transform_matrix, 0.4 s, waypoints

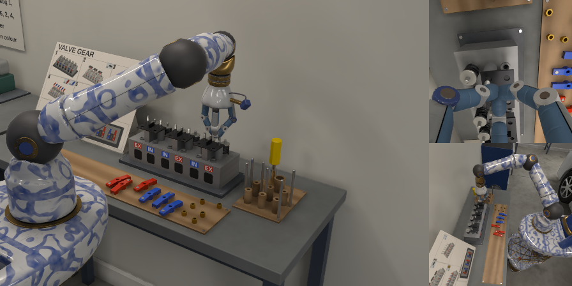R 548 -139 154, 1 3 -100, -81 59 1, 0, tips 0 -10 141, 5 1 140, -6 1 140. Base. Camera -567 -798 737, 78 46 -43, 52 -85 4
matrix: -0.585 -0.811 0.010 0.548 -0.810 0.585 0.028 -0.139 -0.028 0.008 -1.000 0.154; gripper: 0.000; thumb: 0.000 -0.010 0.141; index: 0.005 0.001 0.140; middle: -0.006 0.001 0.140
base: 0.000 0.000 0.000

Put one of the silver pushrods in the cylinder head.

matrix: -0.837 -0.548 0.001 0.523 -0.548 0.837 0.003 -0.240 -0.003 0.002 -1.000 0.145; gripper: 0.020; thumb: 0.000 -0.018 0.146; index: 0.015 0.009 0.146; middle: -0.016 0.009 0.146
